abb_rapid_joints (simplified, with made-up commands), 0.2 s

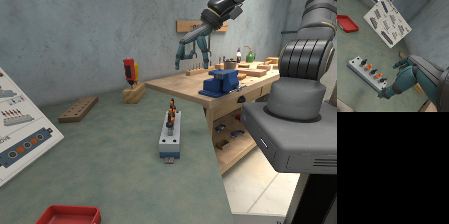R joints -47 -41 -36 139 -43 45 34, 367 1 1093, 0 0 -100, 100 0 0, 48, tips 13 -2 105, 13 80 105, 5 36 62. Torso joints 579. Base. Camera 387 516 1167, 10 -91 -39, -100 -9 -4
MoveAbsJ [-47.3,-41.4,-36.1,138.5,-43.4,45.0,33.9], v10, fine, tool0;
g_MoveTo 47.6;
Set_thumb [12.7,-1.9,104.6];
Set_index [12.6,80.5,105.3];
Set_middle [5.3,36.2,61.9];
Set_torso [579.1];
Set_base [0.0,0.0,0.0];

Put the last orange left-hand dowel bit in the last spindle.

Stop;
